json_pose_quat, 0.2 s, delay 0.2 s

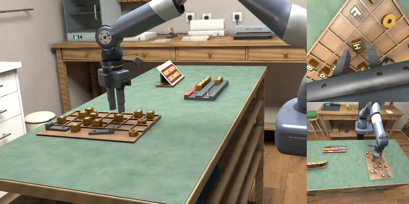R 653 116 914, -1 0 -100, -92 39 1, 36. Base. Camera 13 1096 1243, 45 -86 -26, -89 -45 -6
{"arm": {"position": [0.653, 0.116, 0.914], "rotation": [0.006, 0.554, -0.832, -0.001], "gripper": 0.036}, "base": [0.000, 0.000, 0.000]}

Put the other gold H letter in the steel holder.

{"arm": {"position": [0.653, 0.116, 0.907], "rotation": [0.005, 0.554, -0.832, 0.000]}}
